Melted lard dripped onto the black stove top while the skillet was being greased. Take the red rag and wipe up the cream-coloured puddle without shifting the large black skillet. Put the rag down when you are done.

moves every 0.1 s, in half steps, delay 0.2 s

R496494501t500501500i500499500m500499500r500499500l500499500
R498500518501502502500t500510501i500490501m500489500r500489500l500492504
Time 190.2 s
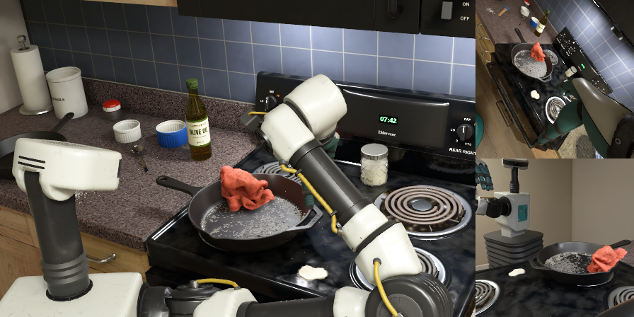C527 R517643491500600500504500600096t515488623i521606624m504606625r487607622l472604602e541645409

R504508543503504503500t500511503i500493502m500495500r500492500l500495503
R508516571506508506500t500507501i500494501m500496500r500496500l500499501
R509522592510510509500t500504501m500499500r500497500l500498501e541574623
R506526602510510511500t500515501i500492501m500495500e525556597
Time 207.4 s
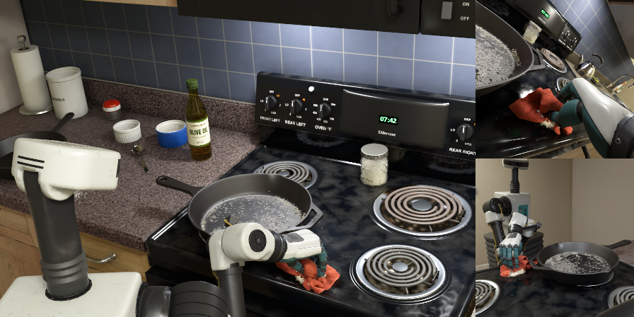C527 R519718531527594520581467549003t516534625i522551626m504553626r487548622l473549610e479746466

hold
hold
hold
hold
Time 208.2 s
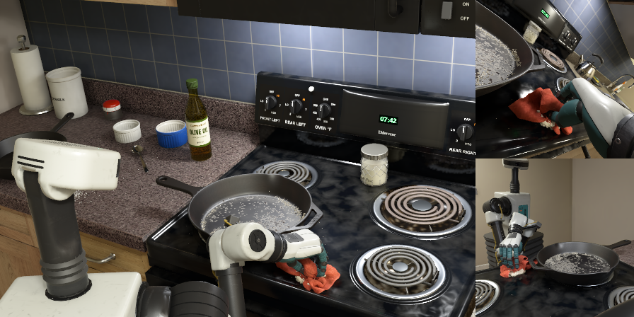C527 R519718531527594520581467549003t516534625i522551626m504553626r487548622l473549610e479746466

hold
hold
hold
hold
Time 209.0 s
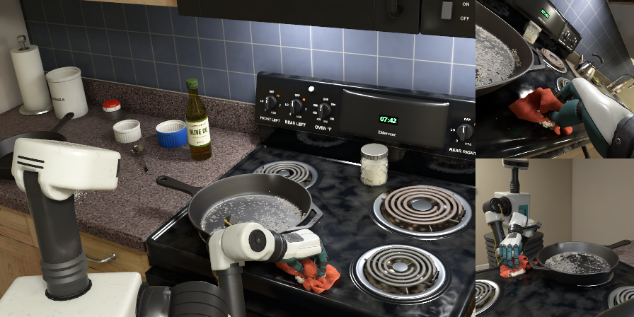C527 R519718531527594520581467549003t516534625i522551626m504553626r487548622l473549610e479746466

hold
hold
hold
hold
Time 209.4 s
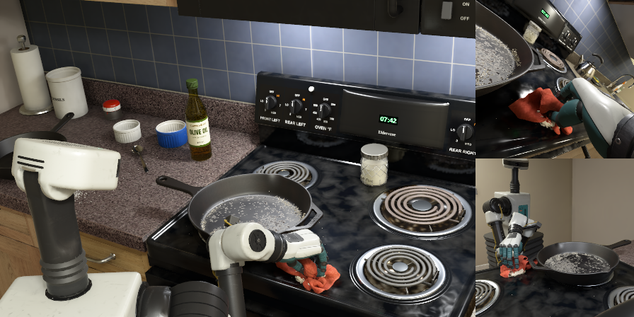C527 R519718531527594520581467549003t516534625i522551626m504553626r487548622l473549610e479746466

hold
hold
hold
hold
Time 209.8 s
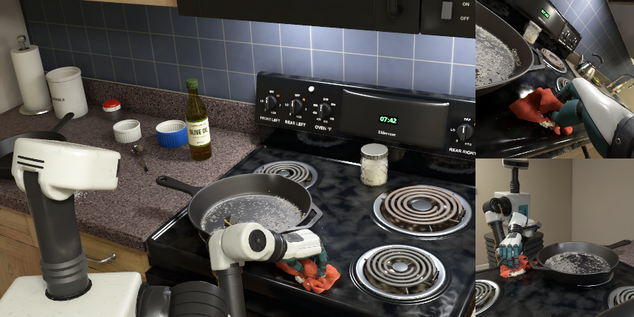C527 R519718531527594520581467549003t516534625i522551626m504553626r487548622l473549610e479746466

hold
hold
hold
hold
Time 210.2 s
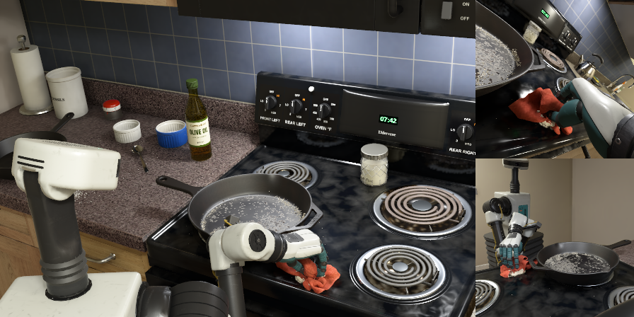C527 R519718531527594520581467549003t516534625i522551626m504553626r487548622l473549610e479746466

hold
hold
hold
hold
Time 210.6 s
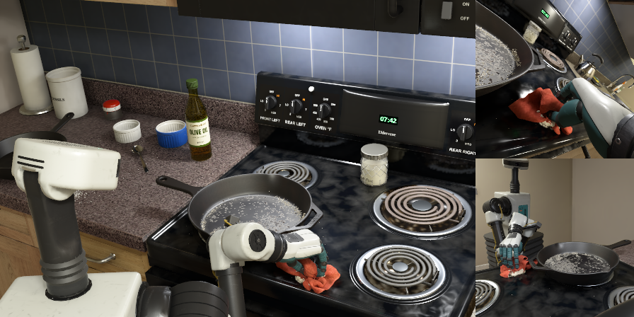C527 R519718531527594520581467549003t516534625i522551626m504553626r487548622l473549610e479746466

hold
hold
R496498499
R492498503
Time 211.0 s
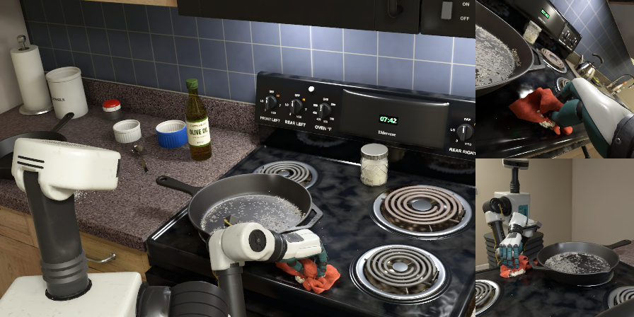C527 R519718531527594520581467549003t516534625i522551626m504553626r487548622l473549610e479746466

R489498504
R491498503
R495500504
R501500502
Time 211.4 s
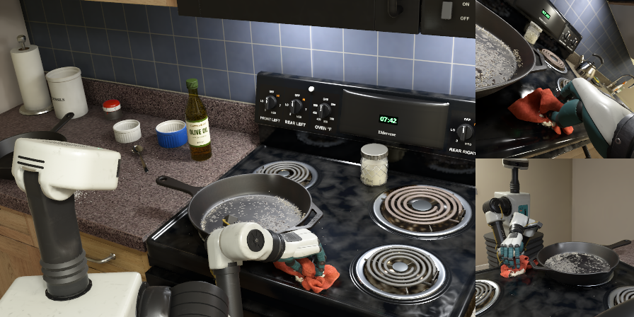C527 R518718532527594520581467549003t516534625i522551626m504553626r487548622l473549610e477746467

R506498500
R511500496
R514500491
R513498489
